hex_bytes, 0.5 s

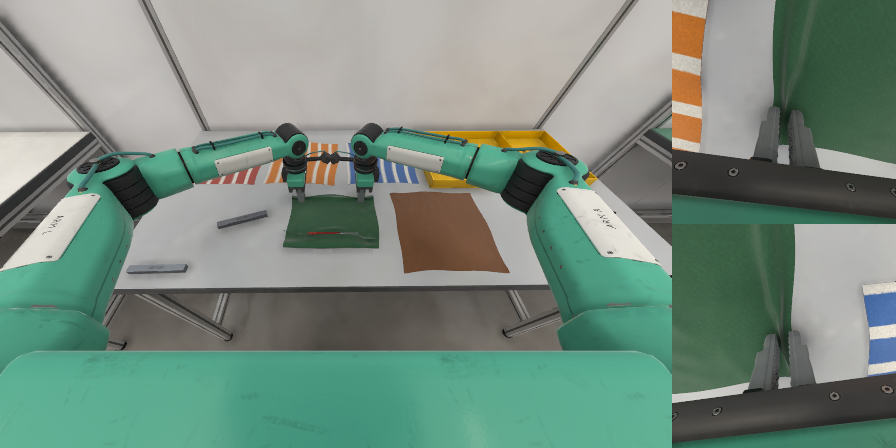R 84 540 535, 0 100 1, 0 -1 100, 11. L -116 540 535, 1 100 1, 2 1 -100, 10. Base. Head 0 52. Camera 1353, 0 79 61, 100 0 0

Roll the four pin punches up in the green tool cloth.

7F57CB80080C8017F8FDE7FB83680080B800802FF5800800800800800
